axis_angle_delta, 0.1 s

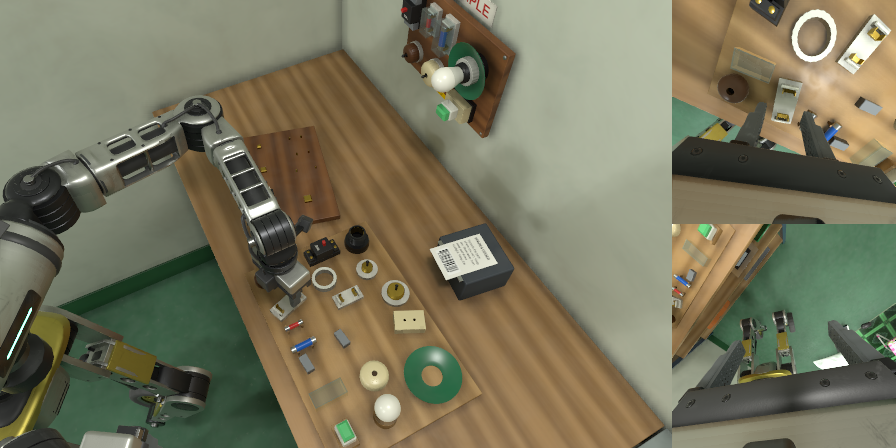R 352 -197 331, 0 0 -100, 0 -100 0, 110. L 429 207 65, 0 0 -100, 77 -64 0, 46. Base. Camera 576 -224 933, -6 57 -82, 100 9 -1

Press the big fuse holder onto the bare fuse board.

right position: 0.0 0.0 0.0
left position: 0.0 -0.2 -0.8; rotation: -0.12 -0.09 0.99 0.6
